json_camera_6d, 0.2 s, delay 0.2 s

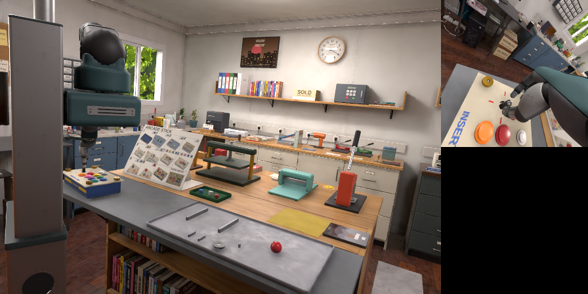R -631 82 1344, -9 98 17, -46 -19 87, 14, tips 16 26 124, 15 67 126, 6 43 74. Base. Camera 452, 9 -98 -16
{"arm": {"position": [-0.631, 0.082, 1.344], "rotation": [-0.884, -0.002, -0.468, -0.459, -0.189, 0.868], "gripper": 0.014, "thumb": [0.016, 0.026, 0.124], "index": [0.015, 0.067, 0.126], "middle": [0.006, 0.043, 0.074]}, "base": [0.000, 0.000, 0.000]}

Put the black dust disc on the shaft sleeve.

{"arm": {"position": [-0.628, 0.051, 1.339], "rotation": [-0.885, 0.000, -0.466, -0.458, -0.188, 0.869], "gripper": 0.014, "thumb": [0.016, 0.026, 0.124], "index": [0.015, 0.067, 0.126], "middle": [0.006, 0.044, 0.074]}, "base": [0.000, 0.000, 0.000]}
